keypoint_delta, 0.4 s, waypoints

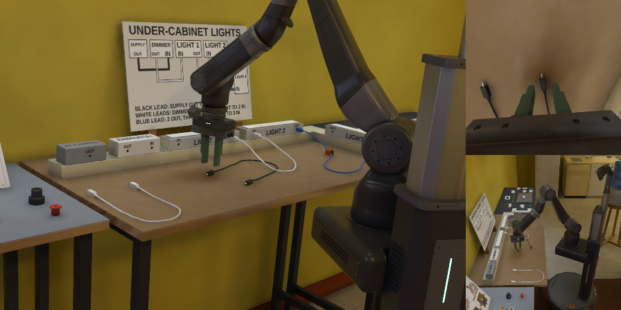R -26 442 1608, 0 100 0, -85 0 53, 29. Base. Camera 487, 2 25 97, 100 -8 0

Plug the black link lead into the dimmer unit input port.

R502529502501499502498500497 B500500500
